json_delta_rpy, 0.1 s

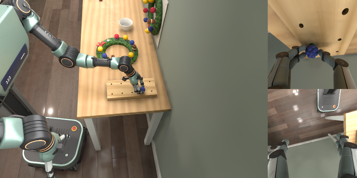R 397 -332 342, 0 0 -100, 0 100 0, 126, tips 0 -75 146, 12 74 147, -12 74 147. L 699 198 66, 51 -7 -86, 14 99 0, 32, tips 0 24 146, 12 -25 147, -12 -25 147. Base. Camera 641 -489 1048, 0 57 -82, 99 8 6

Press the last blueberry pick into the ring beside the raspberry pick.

{"left": {"position": {"x": -0.1, "y": 0.0, "z": 6.2}, "grip": 0.11, "thumb": {"thumb_x": 0.0, "thumb_y": -10.3, "thumb_z": -6.0}, "index": {"index_x": 0.0, "index_y": 8.1, "index_z": -3.9}, "middle": {"middle_x": 0.0, "middle_y": 8.1, "middle_z": -3.9}}}
